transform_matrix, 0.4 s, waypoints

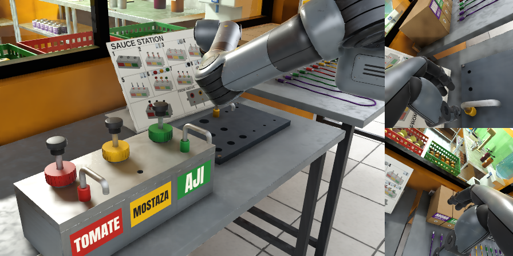R 432 -397 466, -1 0 -100, 90 -43 -1, 96, tips 17 -13 122, 29 106 123, 6 107 125, -18 107 121. L 561 -145 120, 0 0 -100, -31 95 0, 29, tips 16 -24 123, 26 -70 125, 6 -70 124, -13 -40 67. Base. Camera -67 908 543, 51 -74 -43, -82 -58 3
right matrix: 0.428 0.904 -0.006 0.432 0.904 -0.428 0.003 -0.397 0.000 -0.007 -1.000 0.466; gripper: 0.096; thumb: 0.017 -0.013 0.122; index: 0.029 0.106 0.123; middle: 0.006 0.107 0.125; ring: -0.018 0.107 0.121
left matrix: -0.952 -0.306 -0.005 0.561 -0.306 0.952 0.000 -0.145 0.005 0.002 -1.000 0.120; gripper: 0.029; thumb: 0.016 -0.024 0.123; index: 0.026 -0.070 0.125; middle: 0.006 -0.070 0.124; ring: -0.013 -0.040 0.067
base: 0.000 0.000 0.000

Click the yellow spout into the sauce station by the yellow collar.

right matrix: 0.428 0.904 -0.006 0.432 0.904 -0.428 0.003 -0.396 0.000 -0.007 -1.000 0.466
left matrix: -0.952 -0.306 -0.005 0.561 -0.306 0.952 0.000 -0.146 0.004 0.002 -1.000 0.089; gripper: 0.025; thumb: 0.017 -0.024 0.123; index: 0.026 -0.068 0.125; middle: 0.006 -0.068 0.124; ring: -0.013 -0.041 0.067
